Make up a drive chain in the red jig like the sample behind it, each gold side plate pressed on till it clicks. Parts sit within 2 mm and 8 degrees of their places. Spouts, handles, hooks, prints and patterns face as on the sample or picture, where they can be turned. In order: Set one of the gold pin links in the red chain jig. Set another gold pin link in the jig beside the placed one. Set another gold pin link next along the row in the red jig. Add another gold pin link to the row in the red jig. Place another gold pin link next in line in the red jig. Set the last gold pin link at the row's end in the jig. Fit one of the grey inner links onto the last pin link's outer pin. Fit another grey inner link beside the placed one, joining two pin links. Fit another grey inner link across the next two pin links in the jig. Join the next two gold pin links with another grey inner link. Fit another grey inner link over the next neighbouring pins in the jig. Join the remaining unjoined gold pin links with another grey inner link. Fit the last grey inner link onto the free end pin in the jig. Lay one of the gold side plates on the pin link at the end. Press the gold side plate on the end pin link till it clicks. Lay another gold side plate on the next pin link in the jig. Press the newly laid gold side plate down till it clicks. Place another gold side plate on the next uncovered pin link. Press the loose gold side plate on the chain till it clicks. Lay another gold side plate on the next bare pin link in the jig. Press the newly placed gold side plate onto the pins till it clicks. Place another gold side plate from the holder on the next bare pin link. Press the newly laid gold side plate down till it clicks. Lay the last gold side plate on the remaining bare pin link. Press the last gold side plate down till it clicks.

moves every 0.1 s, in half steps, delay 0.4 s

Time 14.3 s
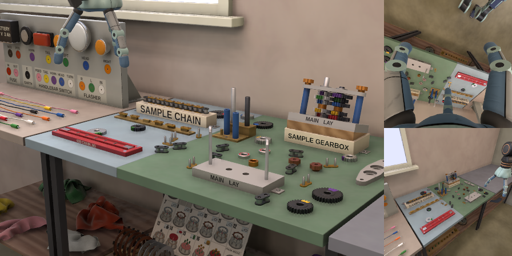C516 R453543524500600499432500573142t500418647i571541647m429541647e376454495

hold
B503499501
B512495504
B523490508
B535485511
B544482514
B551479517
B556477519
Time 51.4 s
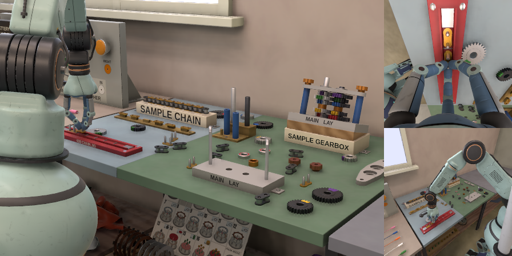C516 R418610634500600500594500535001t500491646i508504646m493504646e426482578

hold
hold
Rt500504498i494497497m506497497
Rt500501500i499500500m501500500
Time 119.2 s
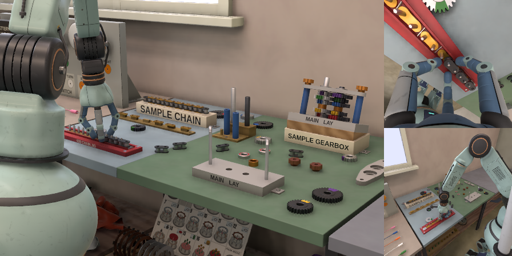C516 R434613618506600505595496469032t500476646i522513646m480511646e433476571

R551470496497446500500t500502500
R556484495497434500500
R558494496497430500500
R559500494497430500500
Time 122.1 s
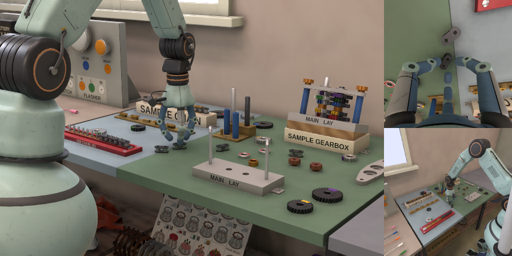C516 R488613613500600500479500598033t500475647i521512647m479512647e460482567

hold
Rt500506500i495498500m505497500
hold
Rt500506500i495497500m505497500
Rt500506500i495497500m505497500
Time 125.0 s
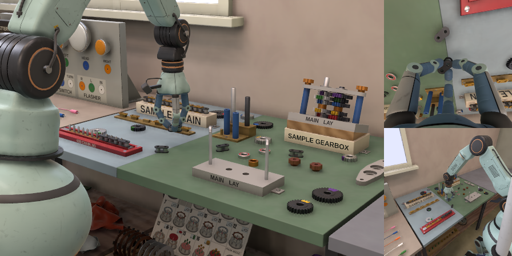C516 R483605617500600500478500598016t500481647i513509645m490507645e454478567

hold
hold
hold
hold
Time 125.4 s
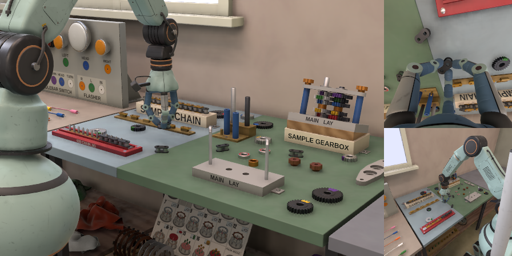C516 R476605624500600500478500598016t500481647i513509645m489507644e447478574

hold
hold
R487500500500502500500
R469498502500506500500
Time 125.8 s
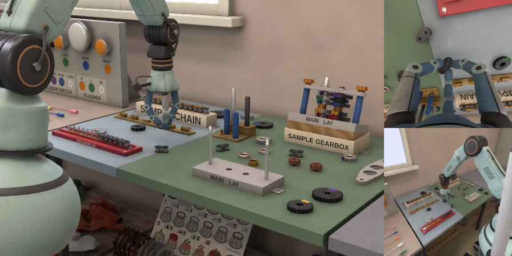C516 R477605624500600500478500598016t500481647i513509645m489507644e447478574

R444496505497522500500
R422494507496538499500
R407494508494546501500t501516492i494487495m499492499
R397494508496552502500t501517491i493486494m500491498
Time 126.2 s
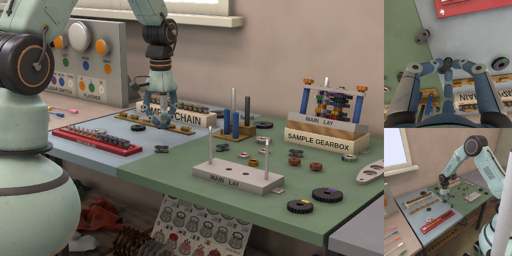C516 R475605624500600500479500598016t500481647i513509645m489507644e447478574

R395494506496554502500t501518490i491485492m502490497
R400494507495554504500t501518490i491484491m503490496
R402496507495552504500i491484492
R414498508496544505500i492484493m502490497
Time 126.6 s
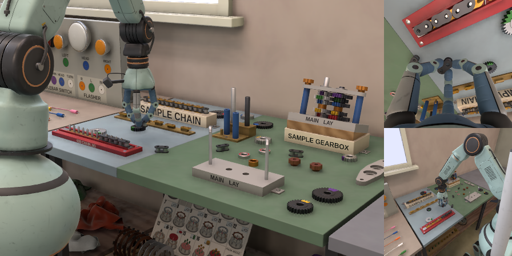C516 R457604625500600497508503600016t500481647i513509645m489507645e439475575

R436500505498528503500
R463504502499512502500
R484504501t501517492i495487495m500493499
R494502501t501514493i497489496m499495499
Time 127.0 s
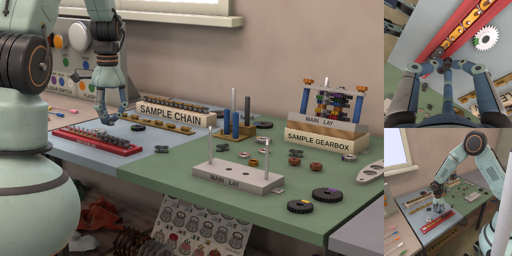C516 R436603626497600494545506589015t500481646i512509645m489506644e430473576

hold
Rt501515493
Rt501517492m499494499
hold
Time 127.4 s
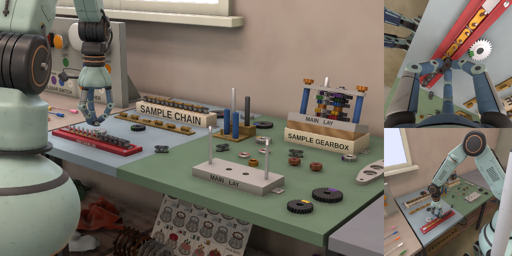C516 R428603627496600494553507585015t500481646i512509645m489506645e427473577

hold
R499510502500494500500t501515493
R498520503500488500500
R498526503500486500500
R499526502500486500500
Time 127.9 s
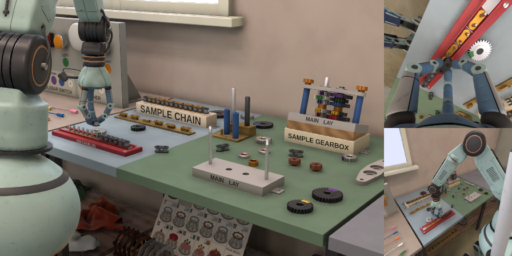C516 R428603627496600494553507585016t500481646i512509645m489506645e427473577

R500524500
R500522500
R500518500
R500516500
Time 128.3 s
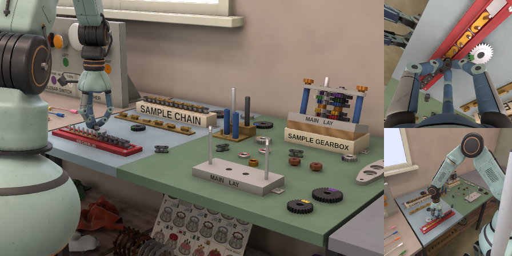C516 R428607627496600493547508588016t500481646i512509645m489506645e427475580

R500510500
hold
Rt501516492i496488495m500493498
Ri497489496m499494499
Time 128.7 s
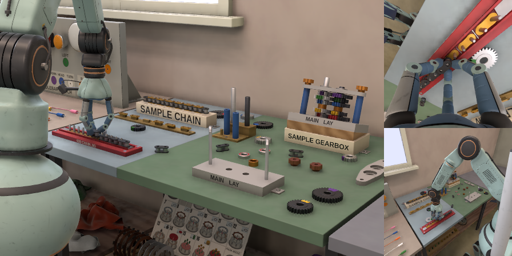C516 R428612628496600493543508590016t500481646i512509645m489506645e427478583

Rt500515493
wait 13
Rt500512495i497492497m500496499
Rt500504498i499497499m500499500
Rt500499500i501500500m499500500
Rt500497500i503501500m497501500
Rt500496500i505502500m495502500
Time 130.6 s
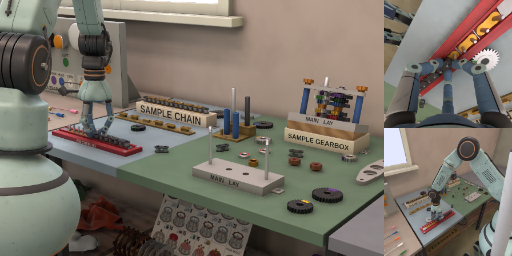C516 R428613628496600493544508590016t500480647i512509645m489507645e427479583

Ri504502500
hold
Rt500500499i502501500
R500498500
R503488500
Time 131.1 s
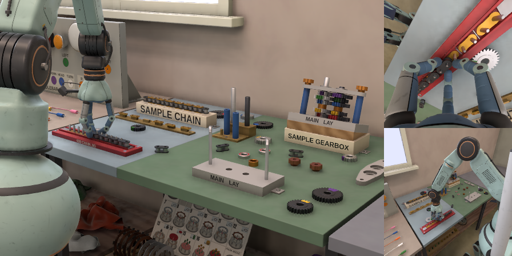C516 R428613628496600493544508590023t500476647i515510645m486508645e427479583

R508476496500498500500t500500501i502501501m497502501
R532466484501494498500i503500501m496502501
R559464474503490500500i503500501m496502501
R577474468503488500500i502500501m497502501
R589488462504486498500
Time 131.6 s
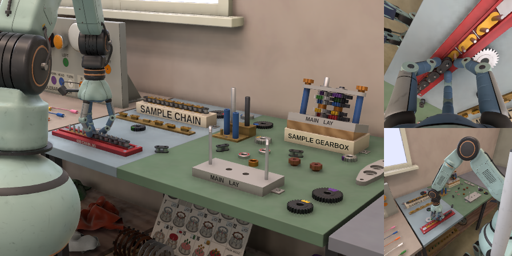C516 R428612628496600493544508590026t500476646i517512645m484509645e427478583

R593498460504484498500
R593504460502484497500
R593508460504484495500
R592510461505482496500
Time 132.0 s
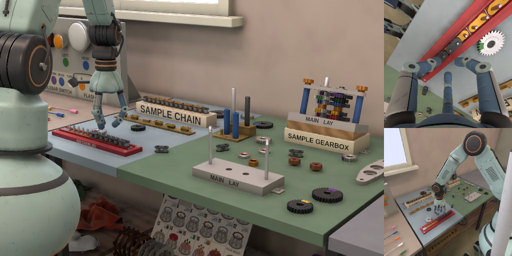C516 R439605623497600495538506592031t500476647i520512646m480511646e432473576

R586512462502484497500
R575518466502488497500
R552520477501492498500
R530518487
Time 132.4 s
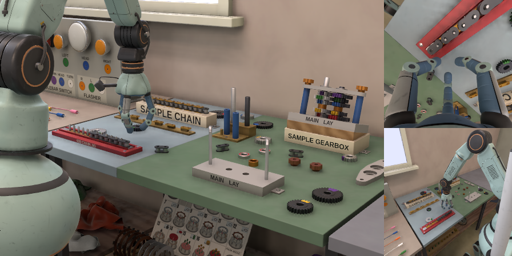C516 R459606614499600498526502597032t500476647i521512646m479512646e440472570

R511510496
hold
hold
hold
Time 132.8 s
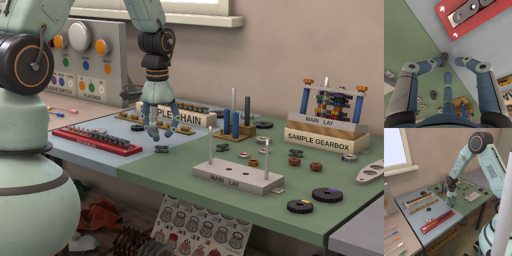C516 R475609607499600500517500599032t500476647i521512646m479512646e448474568

hold
R497512498
R496524495
R498528496
R498524499
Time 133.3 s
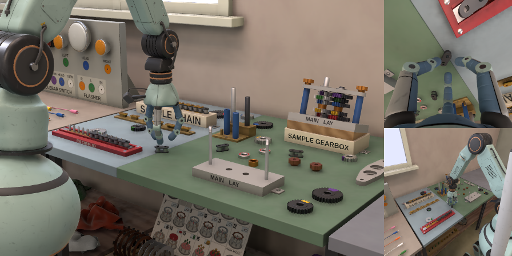C516 R477610607500600500516500599032t500476647i521512646m479512646e449475569

R500514500
hold
R500500500
hold
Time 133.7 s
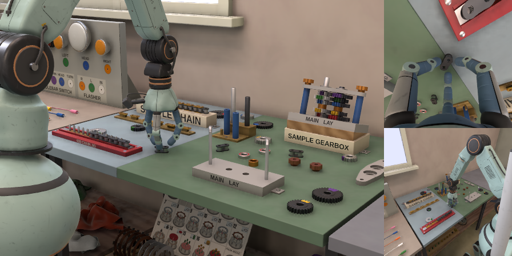C516 R476614606500600500516500599032t500476647i521512646m479512646e450477571

Rt500506499i496498500m503498500
hold
Rt500505500i496497500m504498500
Rt500504500i496497500m504498500
Rt500500499i499499500m501500500
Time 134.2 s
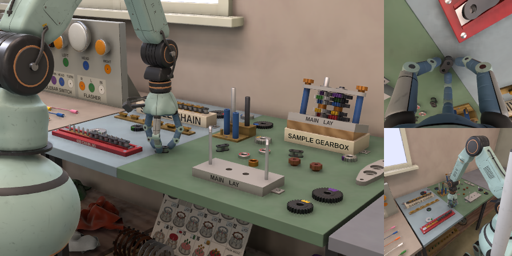C516 R476616606500600500516500599032t500476647i521512647m479512646e451478572

Rt500505497i492496496m507495496
Rt500511494i485492491m514491492
Rt500515493i482489489m517489490
R500498500t500511495i492492495m507494496
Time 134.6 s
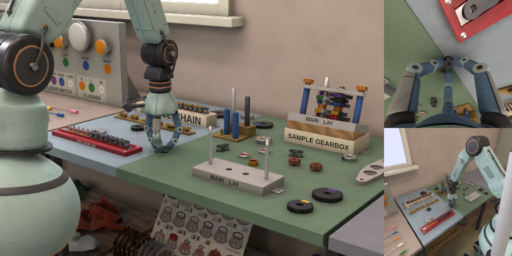C516 R476616606500600500516500599023t500481647i517510647m482511647e451478572

R499488502i496491497m501496499
R493474502t500512495i497490497
R476458512500506500500i497489496m500495499
R455450524497510500500
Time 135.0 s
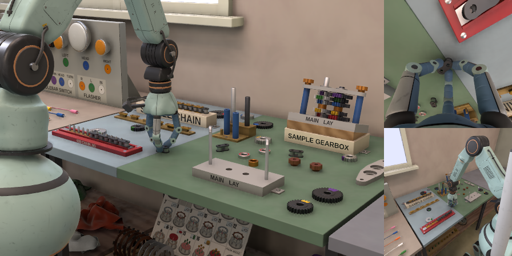C516 R476616606500600500516500599014t500481646i510510644m490507643e451478572

R432460534497516500500
R419476542497520500500t500513494i496488496m500494499
R412486544496522502500t500514493
R410492547498522503500t500515492i494486494m501493498
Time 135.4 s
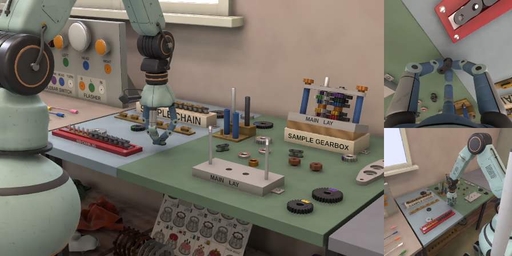C516 R473609608500600500519500598015t500481646i512510645m490508643e448475569

R410496547498522503500t500517492i492485493m503492497
R408498546498524503500t500517491i492485492
R409500544496524505500t500516492
R412500544496522505500i492484492m502492497
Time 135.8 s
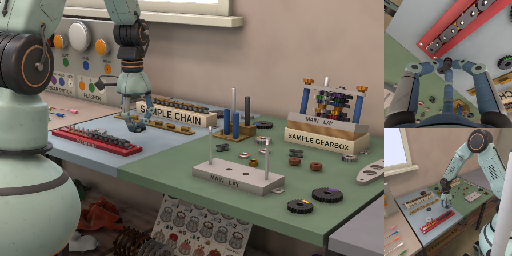C516 R455604616500600497534503594015t500481646i512509645m490507643e438471570

R416502542498520503500
R425504536499518502500i493484493m501492498
R447506528500510503500t500514493i496487495m498493499
R471506516t500512495i498490497m496495501
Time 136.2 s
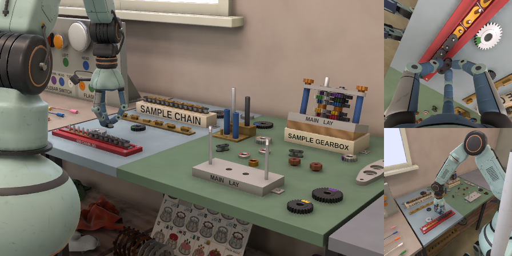C516 R435604626497600495549506587015t500481646i512508644m490507643e430473576

R487504508t500513494
Rt500515493m496495500
R500502500t500516492
hold
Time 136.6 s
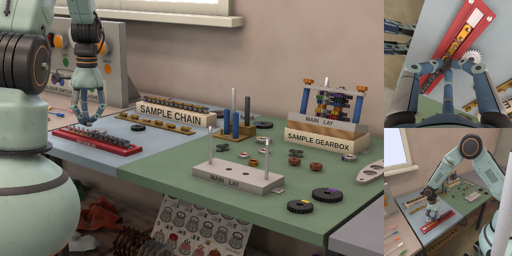C516 R421605633496600494558507581015t500480646i512508645m490506643e424476581

hold
hold
hold
R498510503498494499500
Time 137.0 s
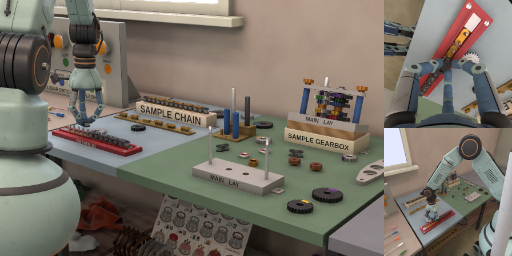C516 R420605634495600494558507581016t500481646i512508645m488507644e423476582

R496518505497488498500
R498524503497486498500
R500524500498488499500
R500524500
R500520500
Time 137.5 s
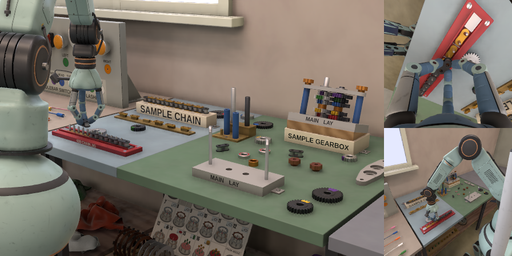C516 R420606634496600494556508582016t500481646i513508645m488507644e423477583

hold
hold
R500500500
hold
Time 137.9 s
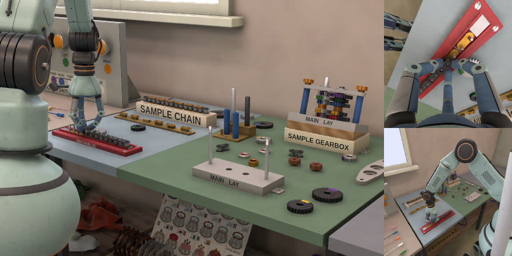C516 R420611634497600492550508586016t500481646i513508645m488507644e423481586

hold
hold
hold
hold
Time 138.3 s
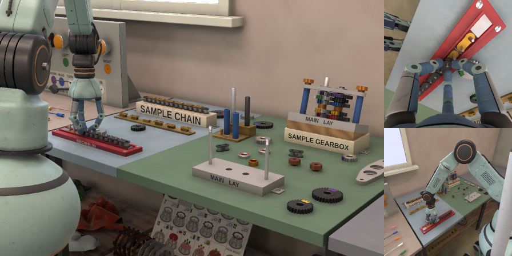C516 R420613634497600492550508586016t500481646i513508645m488507644e423481587

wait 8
Rt500509496i497495498m499497500
Rt500502500i500499500m500499500
Rt500498500i502500500m498501500
Rt500496500i504501500m496502500
Ri504501500
hold
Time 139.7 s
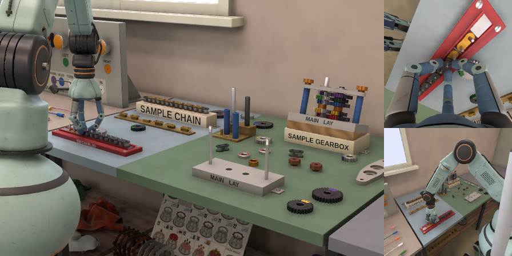C516 R420613634497600492550508586016t500481646i512509645m488507644e423481587

Ri504501501m496502501
hold
R503496500i503501501m498501501
R503484500
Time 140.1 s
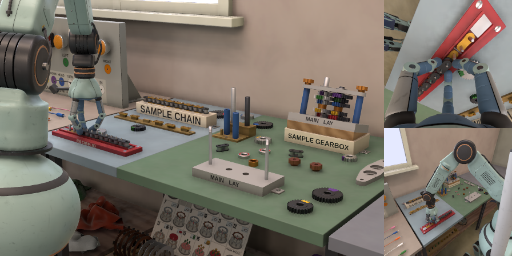C516 R420613634497600492550508586023t500477646i515510645m486509644e423481587

R515470496500498500500m499501501
R541460488500490500500i502501500m498501501
R566462482501482498500t500499500m497501501
R588474476503474500500i502501501
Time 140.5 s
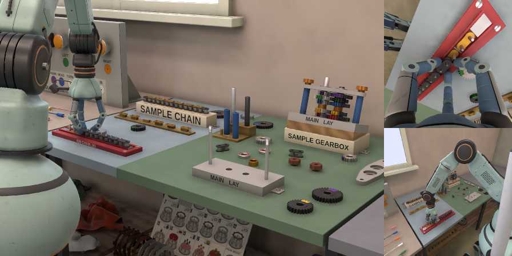C516 R420612634497600492550508586028t500476646i518511646m482510645e423481587

R598490473503470500500m498501501
R600500473501468498500
R600504473501468498500
R599504474504468498500
